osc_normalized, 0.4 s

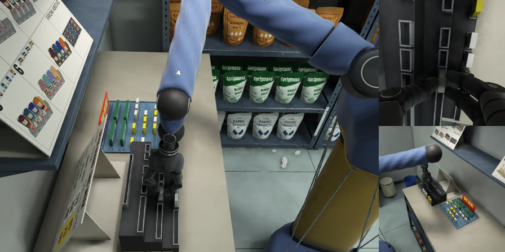R 366 -755 126, 9 -8 -99, -36 93 -11, 8, tips 0 -16 176, 15 15 178, -15 14 178. Base. Camera 947 -506 1037, -69 -20 -70, -32 95 5

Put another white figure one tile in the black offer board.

[0.023, -0.015, -0.022, 0.083, 0.078, -0.003, 1.00, 0.000, 0.000, 0.000, 0.000, 0.000, 0.000, 0.000, 0.000, 0.000, 0.000, 0.000, 0.000]
